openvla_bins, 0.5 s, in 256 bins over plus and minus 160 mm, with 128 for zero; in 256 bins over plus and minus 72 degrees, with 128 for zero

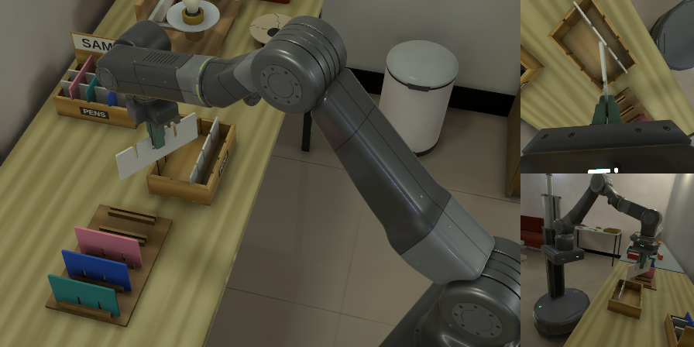R -200 -65 1342, -1 67 74, 65 56 -51, 3. Base. Camera 1119, 1 -67 -75

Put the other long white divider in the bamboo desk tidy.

159 93 167 129 93 89 0 128 128 128
